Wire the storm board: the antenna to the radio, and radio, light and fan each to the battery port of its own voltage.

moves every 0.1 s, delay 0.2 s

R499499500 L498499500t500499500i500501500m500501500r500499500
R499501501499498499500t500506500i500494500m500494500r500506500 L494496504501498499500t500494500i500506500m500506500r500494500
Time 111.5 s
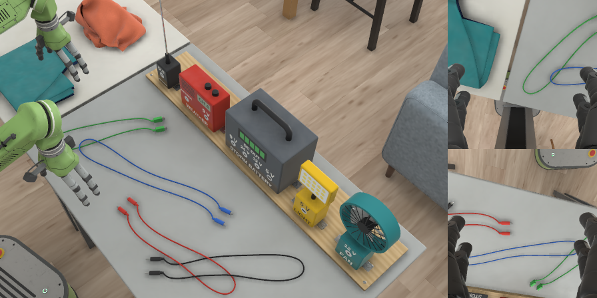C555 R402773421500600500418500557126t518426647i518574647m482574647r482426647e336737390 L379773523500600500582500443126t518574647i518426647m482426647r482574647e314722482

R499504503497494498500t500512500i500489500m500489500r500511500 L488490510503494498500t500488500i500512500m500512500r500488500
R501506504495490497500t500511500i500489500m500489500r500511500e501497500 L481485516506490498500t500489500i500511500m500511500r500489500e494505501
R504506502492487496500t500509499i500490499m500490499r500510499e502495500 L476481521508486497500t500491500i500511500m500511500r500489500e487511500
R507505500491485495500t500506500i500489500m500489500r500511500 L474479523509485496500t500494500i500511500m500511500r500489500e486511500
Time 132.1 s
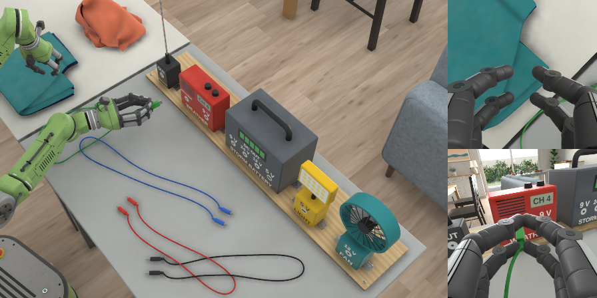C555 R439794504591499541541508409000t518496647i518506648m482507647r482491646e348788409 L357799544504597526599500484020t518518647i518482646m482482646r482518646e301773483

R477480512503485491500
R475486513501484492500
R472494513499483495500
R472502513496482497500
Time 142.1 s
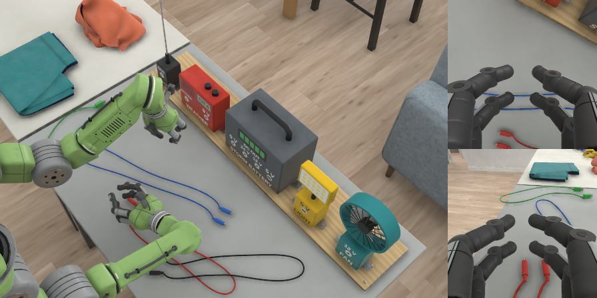C555 R428802427425527560562500578014t518485647i518515647m482516646r482485646e419758343 L459791474511597524591500459020t518518647i518482646m482482646r482518646e390765429

R501523499
R501533499
R501537500
R500533500499501500500
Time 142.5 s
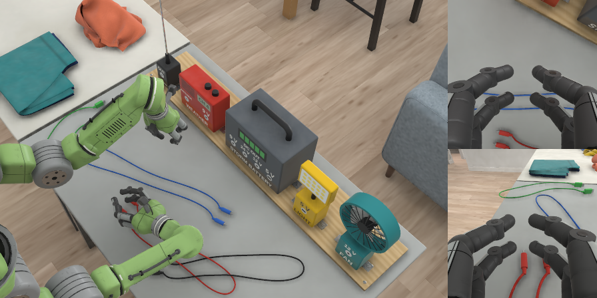C555 R429811426424527560562500578014t518485647i518515647m482516646r482485646e422761345 L460791473511596524591500459020t518518647i518482646m482482646r482518646e390765429

R500525499
R499517499
R499510500
hold
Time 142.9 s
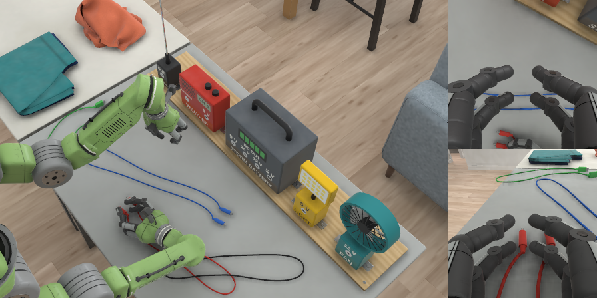C555 R429823426425526560563500578014t518485647i518515647m482516646r482485646e425766348 L460791473511597524591500459020t518518647i518482646m482482646r482518646e390765429

R498502499
hold
R499502499
hold
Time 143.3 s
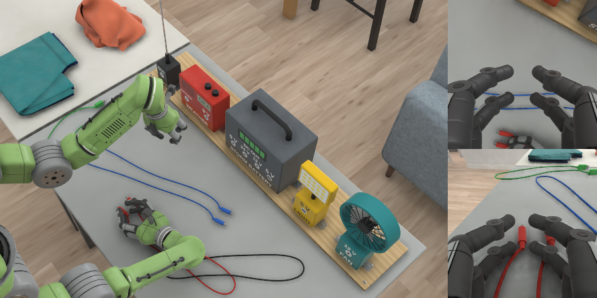C555 R429823427425527561563500578014t518485647i518515647m482515646r482484646e425766348 L459791473511596524591500459020t518518647i518482646m482482646r482518646e390765429

R498502499m500501501
R497502500t500503500i500497500m500499501r500503500
Rt500505500i500495500m500496500r500505500
Rt500505500i500495500m500495500
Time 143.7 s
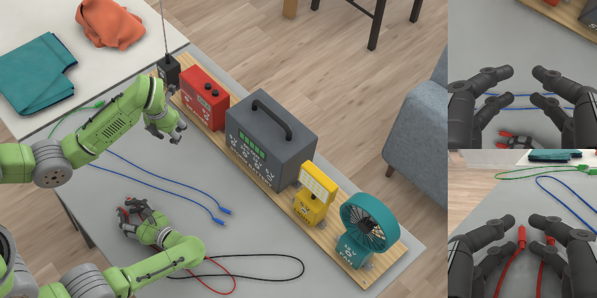C555 R429823427425527561563500578013t518485647i518515647m482515646r482484647e425766348 L459791473511597524591500459020t518518647i518482646m482482646r482518646e390765429

Rt500505500i500495500m500495500r500506500
Rt500505500i500495500m500494500r500506500
Rt500505500i500495500m500494500r500507500
Rt500505500i500495500m500493499r500508499
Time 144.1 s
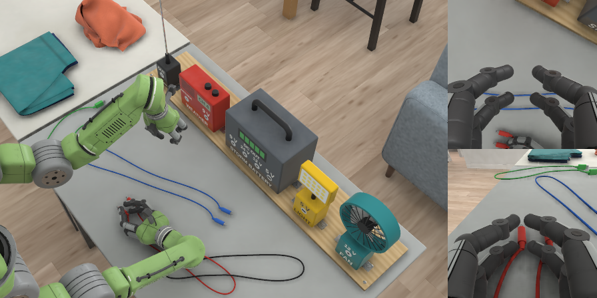C555 R429823427425527561563500578000t518492647i518508647m482512647r482487648e425766348 L459791473511597524591500459020t518518647i518482646m482482646r482518646e390765429

Rt500506500i500494500m500492499r500508499
R497503499t500506499i500493499m500497498r500509498
Rm500497498r500509498
Rt500507497i500490496m500490497r500510496
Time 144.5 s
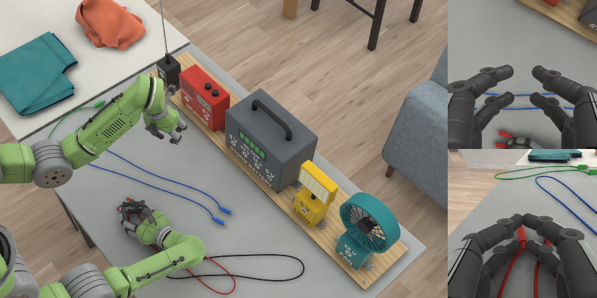C555 R429823427425527561563500578000t518495648i518507649m482511648r482490649e425766348 L459791473511597524591500459020t518518647i518482646m482482646r482518646e390765429

Rt500514492i500480489m500479491r500519490
Rt500521487i500470481m500468483r500530482
Rt500525484i500464476m500463477r500535477
hold
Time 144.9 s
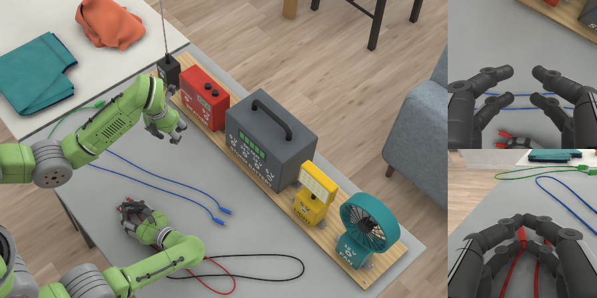C555 R429823427425527561563500578000t518496647i518506648m482510648r482492648e425766348 L459791473511597524591500459020t518518647i518482646m482482646r482518646e390765429

hold
Rr500534478
hold
hold
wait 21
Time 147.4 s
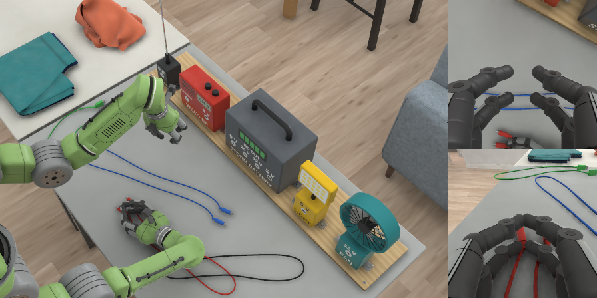C555 R429823427425527561563500578000t518497647i518506648m482510648r482493647e425766348 L459791473511597524591500459020t518518647i518482646m482482646r482518646e390765429

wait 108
R488496505499501500500
R478490513499502500500
R469490522500503500500 L498499500
R462494526500504500500
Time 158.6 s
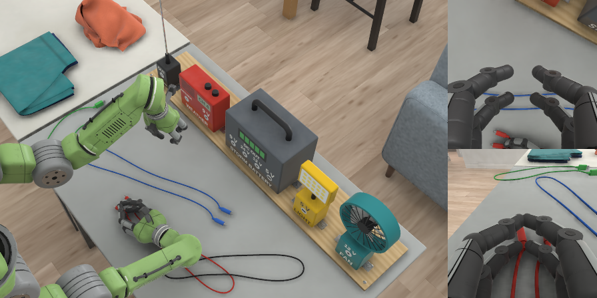C555 R425822430426528562564500577000t518497647i518506648m482510648r482493647e421766346 L460791473511597524591500459020t518518647i518482646m482482646r482518646e390765429

R459497528500505500500
R460498529501505500500
R461499529501505500500
R460499528500506501500
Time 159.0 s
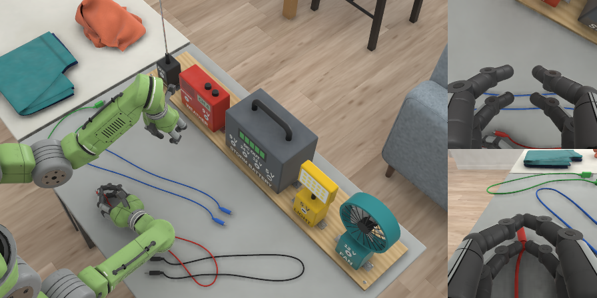C555 R408820442430528566569500573000t518497647i518506648m482510648r482493647e413766345 L459791473511597524591500459020t518518647i518482646m482482646r482518646e390765429

R459498529501506501500
R459498529501506500500
R460498529500505500500e493499509
R460498528500505500500e493498513
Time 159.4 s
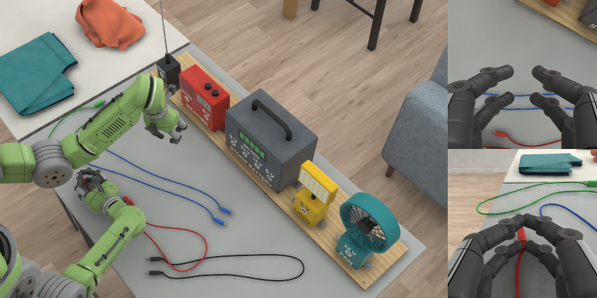C555 R393820453435527571574500568000t518497647i518506648m482510648r482493647e410767345 L459791473511597524591500459020t518518647i518482646m482482646r482518646e390765429

R460498529500505500500
R462499528500505500500
R468502523500504500500
R476505516500503500500
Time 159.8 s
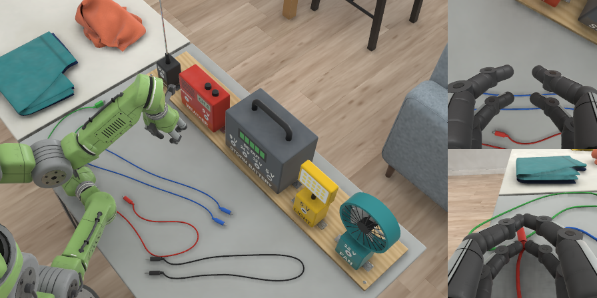C555 R374820467441527576579501562000t518497647i518506648m482510648r482493647e405768351 L459791473511597524591500459020t518518647i518482646m482482646r482518646e390765429

R485507510
R492507505t500524486i500465477m500465478
Rt500515490i500475484m500474485r500524485
Rt500499497i500494494m500492494r500506495
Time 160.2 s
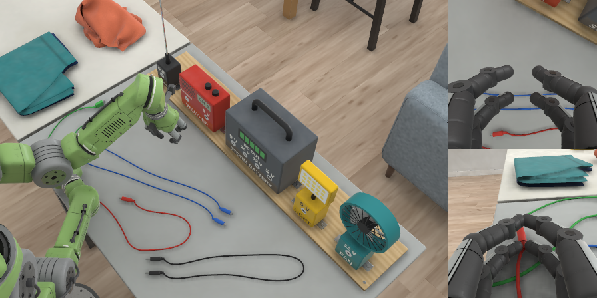C555 R367823473443527577580501560000t518497647i518506648m482510648r482493647e403769356 L459791473511597524591500459020t518518647i518482646m482482646r482518646e390765429

R499500499t500488499i500509498m500505498r500492499
Rt500488501i500511500m500508500r500490500
Rt500491501m500509500r500490500
Rm500507501r500495501
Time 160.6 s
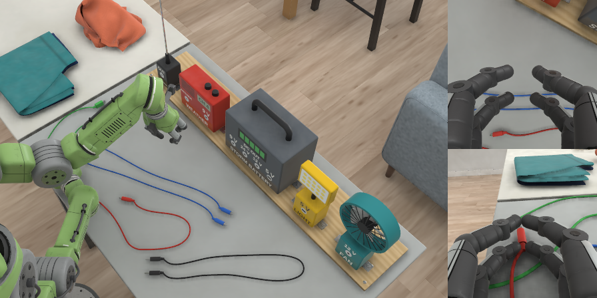C555 R367823473443527577580501560009t518487646i518512646m482513646r482487646e403769356 L459791473511597524591500459020t518518647i518482646m482482646r482518646e390765429

Rm500502500r500499500
Rm500499500
Rr500501500
hold
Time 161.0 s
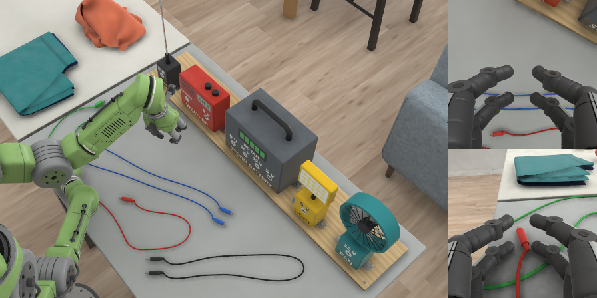C555 R367823473443527577580501560017t518483646i518516647m482518646r482482646e403769356 L459791473511597524591500459020t518518647i518482646m482482646r482518646e390765429

hold
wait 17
R503487497i500499500
R509476493t500506498i500491497m500492497r500509497
R522475484501499500500t500501500i500499500m500499500r500502500
